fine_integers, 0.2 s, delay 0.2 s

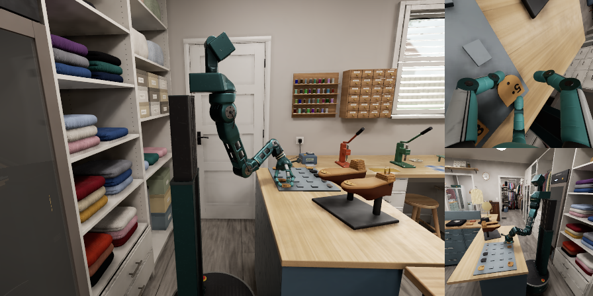R 430 117 959, 1 -67 -74, -86 -38 34, 57, tips 0 -38 154, 33 19 152, -30 17 153. Base. Camera 114 -1125 1433, -4 98 -21, 100 3 -2
43022,11740,95880,21412,-12196,4798,5714,0,-3767,15367,3336,1926,15226,-2981,1721,15290,0,0,0

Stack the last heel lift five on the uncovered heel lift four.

44549,9970,100297,21471,-12090,4845,4214,0,-2847,15163,3313,1902,15220,-1547,875,14803,-3,0,0
